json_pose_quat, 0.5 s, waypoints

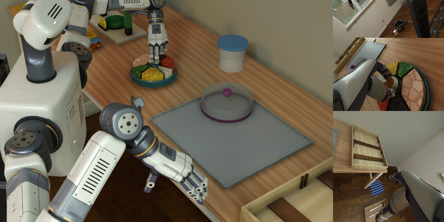R 437 -331 334, 0 0 -100, 100 0 0, 96, tips 15 -12 123, 21 106 124, 4 106 125, -13 107 122, -28 104 102. L 271 648 84, 0 0 -100, -18 98 0, 30, tips 15 -24 124, 23 -68 125, 6 -70 126, -10 -43 56, -22 -42 51. Base. Camera 507 -1153 1156, -8 80 -59, 100 10 -1
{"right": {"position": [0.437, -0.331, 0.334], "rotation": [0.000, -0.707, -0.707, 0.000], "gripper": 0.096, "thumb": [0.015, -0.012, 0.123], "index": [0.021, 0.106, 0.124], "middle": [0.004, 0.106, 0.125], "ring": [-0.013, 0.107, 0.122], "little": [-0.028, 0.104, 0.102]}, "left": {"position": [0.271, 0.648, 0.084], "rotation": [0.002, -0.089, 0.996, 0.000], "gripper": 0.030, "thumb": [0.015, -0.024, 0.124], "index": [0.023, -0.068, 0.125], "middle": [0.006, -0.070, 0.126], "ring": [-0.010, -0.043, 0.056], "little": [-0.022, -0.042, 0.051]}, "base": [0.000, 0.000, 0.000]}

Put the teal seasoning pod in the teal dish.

{"right": {"position": [0.437, -0.332, 0.334]}, "left": {"position": [0.271, 0.648, 0.071], "rotation": [0.002, -0.089, 0.996, 0.001], "gripper": 0.015, "thumb": [0.016, -0.040, 0.120], "index": [0.022, -0.060, 0.123], "middle": [0.006, -0.060, 0.122], "little": [-0.021, -0.041, 0.052]}}
